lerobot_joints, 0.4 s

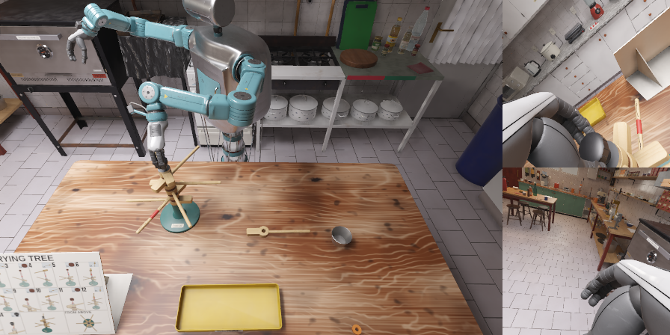R joints 96 62 -64 100 -126 98 -81, 557 -406 443, 39 20 -90, 45 -89 0, 56, tips 15 11 124, 21 82 125, 4 83 125. L joints 103 48 -89 99 61 -108 104, 528 335 343, 0 0 -100, -49 -87 0, 33, tips 14 -22 125, 22 -70 125, 4 -69 125. Torso joints 378. Base. Camera 691 1017 979, -44 -53 -73, -78 63 0
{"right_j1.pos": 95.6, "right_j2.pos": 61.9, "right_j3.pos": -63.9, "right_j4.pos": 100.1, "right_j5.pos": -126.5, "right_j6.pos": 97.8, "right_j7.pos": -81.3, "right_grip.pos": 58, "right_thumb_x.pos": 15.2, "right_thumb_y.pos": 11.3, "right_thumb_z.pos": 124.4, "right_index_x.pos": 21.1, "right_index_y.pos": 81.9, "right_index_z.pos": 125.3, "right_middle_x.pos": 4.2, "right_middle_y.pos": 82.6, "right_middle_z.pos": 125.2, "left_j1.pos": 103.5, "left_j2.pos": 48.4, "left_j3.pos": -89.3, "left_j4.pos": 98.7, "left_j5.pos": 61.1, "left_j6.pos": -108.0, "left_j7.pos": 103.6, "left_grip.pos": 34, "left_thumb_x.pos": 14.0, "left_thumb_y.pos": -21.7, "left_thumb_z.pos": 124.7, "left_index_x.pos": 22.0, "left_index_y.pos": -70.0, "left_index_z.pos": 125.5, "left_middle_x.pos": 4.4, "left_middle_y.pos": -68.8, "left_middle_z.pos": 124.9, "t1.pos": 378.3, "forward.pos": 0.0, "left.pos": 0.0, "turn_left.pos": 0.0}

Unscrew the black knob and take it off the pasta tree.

{"right_j1.pos": 95.4, "right_j2.pos": 61.9, "right_j3.pos": -63.9, "right_j4.pos": 100.1, "right_j5.pos": -126.5, "right_j6.pos": 97.7, "right_j7.pos": -81.2, "right_grip.pos": 59, "right_thumb_x.pos": 15.4, "right_thumb_y.pos": 11.1, "right_thumb_z.pos": 124.4, "right_index_x.pos": 21.0, "right_index_y.pos": 82.0, "right_index_z.pos": 125.2, "right_middle_x.pos": 4.2, "right_middle_y.pos": 83.5, "right_middle_z.pos": 125.3, "left_j1.pos": 103.8, "left_j2.pos": 48.2, "left_j3.pos": -89.7, "left_j4.pos": 98.3, "left_j5.pos": 61.1, "left_j6.pos": -107.7, "left_j7.pos": 103.2, "left_grip.pos": 19, "left_thumb_x.pos": 15.9, "left_thumb_y.pos": -27.7, "left_thumb_z.pos": 123.8, "left_index_x.pos": 20.9, "left_index_y.pos": -67.1, "left_index_z.pos": 124.6, "left_middle_x.pos": 4.4, "left_middle_y.pos": -67.7, "left_middle_z.pos": 123.9, "t1.pos": 378.9, "forward.pos": 0.0, "left.pos": -0.1, "turn_left.pos": 0.0}
